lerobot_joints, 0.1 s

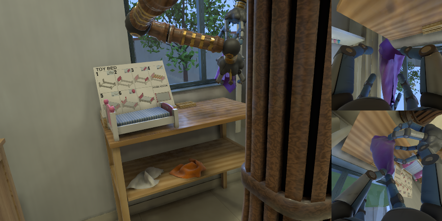R joints 67 87 -74 107 102 -88 -45, 659 -317 1159, 11 34 -93, 3 94 35, 0, tips 0 -13 182, 115 0 177, 2 4 181, -115 0 177. L joints 5 84 -113 117 11 -73 55, 590 -278 985, 69 -52 -50, 14 78 -61, 110, tips 0 65 179, 65 0 179, 0 -65 179, -64 0 179. Torso joints 345. Base. Camera -445 514 1144, 90 -34 -26, -37 -92 -8
{"right_j1.pos": 66.6, "right_j2.pos": 86.8, "right_j3.pos": -73.8, "right_j4.pos": 107.4, "right_j5.pos": 102.3, "right_j6.pos": -88.2, "right_j7.pos": -45.3, "right_grip.pos": 0, "right_thumb_x.pos": 0.0, "right_thumb_y.pos": -12.9, "right_thumb_z.pos": 182.4, "right_index_x.pos": 115.4, "right_index_y.pos": 0.1, "right_index_z.pos": 177.4, "right_middle_x.pos": 2.0, "right_middle_y.pos": 4.5, "right_middle_z.pos": 181.2, "right_ring_x.pos": -115.4, "right_ring_y.pos": 0.0, "right_ring_z.pos": 176.7, "left_j1.pos": 4.7, "left_j2.pos": 84.3, "left_j3.pos": -112.5, "left_j4.pos": 117.1, "left_j5.pos": 10.9, "left_j6.pos": -72.6, "left_j7.pos": 54.9, "left_grip.pos": 56, "left_thumb_x.pos": 0.0, "left_thumb_y.pos": 64.6, "left_thumb_z.pos": 178.6, "left_index_x.pos": 64.5, "left_index_y.pos": -0.2, "left_index_z.pos": 178.6, "left_middle_x.pos": -0.1, "left_middle_y.pos": -64.5, "left_middle_z.pos": 178.6, "left_ring_x.pos": -64.3, "left_ring_y.pos": -0.1, "left_ring_z.pos": 178.7, "t1.pos": 344.5, "forward.pos": 0.0, "left.pos": 0.0, "turn_left.pos": 0.0}

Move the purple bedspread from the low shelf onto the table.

{"right_j1.pos": 66.6, "right_j2.pos": 86.8, "right_j3.pos": -73.8, "right_j4.pos": 107.4, "right_j5.pos": 102.3, "right_j6.pos": -88.2, "right_j7.pos": -45.3, "right_grip.pos": 0, "right_thumb_x.pos": 0.0, "right_thumb_y.pos": 5.0, "right_thumb_z.pos": 172.9, "right_index_x.pos": 114.6, "right_index_y.pos": 0.1, "right_index_z.pos": 177.1, "right_middle_x.pos": -0.1, "right_middle_y.pos": -13.0, "right_middle_z.pos": 171.4, "right_ring_x.pos": -115.5, "right_ring_y.pos": 0.0, "right_ring_z.pos": 176.6, "left_j1.pos": 4.6, "left_j2.pos": 84.4, "left_j3.pos": -112.7, "left_j4.pos": 116.6, "left_j5.pos": 10.8, "left_j6.pos": -72.0, "left_j7.pos": 55.0, "left_grip.pos": 56, "left_thumb_x.pos": 0.0, "left_thumb_y.pos": 64.7, "left_thumb_z.pos": 178.6, "left_index_x.pos": 64.6, "left_index_y.pos": -0.2, "left_index_z.pos": 178.5, "left_middle_x.pos": -0.1, "left_middle_y.pos": -64.6, "left_middle_z.pos": 178.5, "left_ring_x.pos": -64.3, "left_ring_y.pos": -0.1, "left_ring_z.pos": 178.6, "t1.pos": 344.0, "forward.pos": 0.1, "left.pos": 0.0, "turn_left.pos": 0.0}
